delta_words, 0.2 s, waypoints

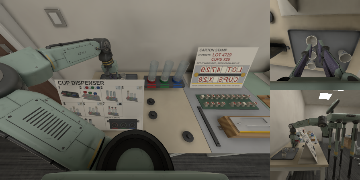R -131 443 451, 15 99 0, -99 15 0, 17. Base. Head 0 50. Camera 555, 0 77 64, 100 0 0

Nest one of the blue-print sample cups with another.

R right 0 tipaway 0 B500501500 E502499
